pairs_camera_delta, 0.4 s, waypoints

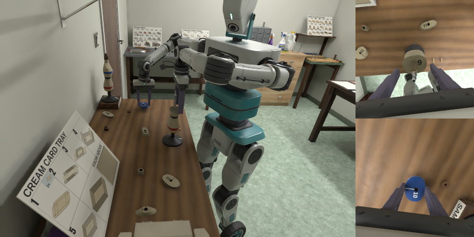R -223 -95 1440, -7 87 48, -96 8 -28, 57. L 4 -59 1066, -7 87 48, -17 -48 86, 92. Base. Camera 667, 7 -87 -48

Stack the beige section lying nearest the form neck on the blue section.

R: position x=+40 y=-41 z=-78 rotation rx=+0.1 ry=+0.1 rz=-0.3 grip=-10 | L: position x=+24 y=+14 z=-66 rotation rx=-1.2 ry=+10.1 rz=+13.1 | base forward=+0 left=+0 turn_left=+0.0
